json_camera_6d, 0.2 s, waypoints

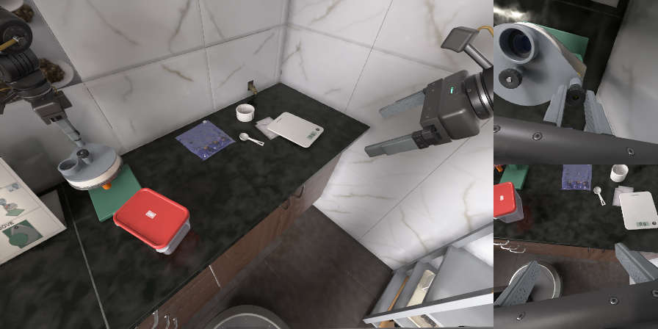R 255 -66 383, -50 21 84, 54 -69 49, 110. L -514 -94 596, 1 65 76, -65 -58 50, 26. Base. Camera 612, 0 -66 -75
{"right": {"position": [0.255, -0.066, 0.383], "rotation": [-0.682, -0.693, -0.234, 0.536, -0.691, 0.486], "gripper": 0.110}, "left": {"position": [-0.514, -0.094, 0.596], "rotation": [-0.762, 0.497, -0.416, -0.648, -0.579, 0.495], "gripper": 0.026}, "base": [0.000, 0.000, 0.000]}

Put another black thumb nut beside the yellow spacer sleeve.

{"right": {"position": [0.255, -0.066, 0.383], "rotation": [-0.682, -0.693, -0.234, 0.536, -0.691, 0.486], "gripper": 0.110}, "left": {"position": [-0.514, -0.093, 0.598], "rotation": [-0.762, 0.497, -0.415, -0.647, -0.579, 0.496], "gripper": 0.000}, "base": [0.000, 0.000, 0.000]}
